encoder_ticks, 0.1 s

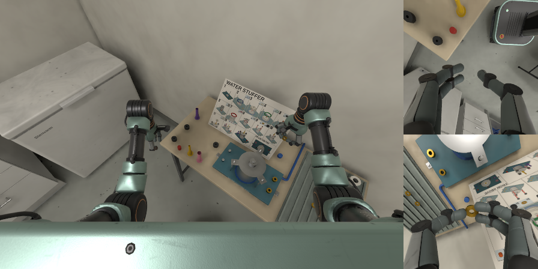R joints 19 23 87 22 -107 -31, 508 -375 1014, 0 0 -100, 87 49 -1, 13, tips 0 -16 129, 12 14 130, -12 15 131. L joints 16 -4 93 -4 -108 -1, 496 215 991, 0 -1 -100, -100 1 0, 24, tips 0 21 145, 12 -20 146, -12 -20 147. Torso joints 906. Base. Head 0 57. Camera 123 6 1654, 54 0 -84, 0 -100 0
2267,2305,3037,2300,836,1697,13,0,-16,129,12,14,130,-12,15,131,2226,1997,3105,1998,815,2042,24,0,21,145,12,-20,146,-12,-20,147,906,0,0,2048,2049,2701

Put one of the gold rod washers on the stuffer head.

2271,2307,3027,2302,841,1694,0,0,-13,127,12,12,129,-12,13,130,2230,1992,3099,1992,817,2041,24,0,20,145,12,-20,146,-12,-20,147,906,-21,40,2075,2048,2701
